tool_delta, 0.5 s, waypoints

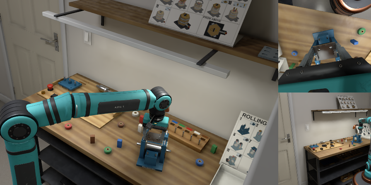R 141 832 937, 0 100 1, -98 0 20, 72. Base. Camera 1014, 5 53 85, 100 -9 0

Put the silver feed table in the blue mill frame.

R505493518500501503490 B500500500
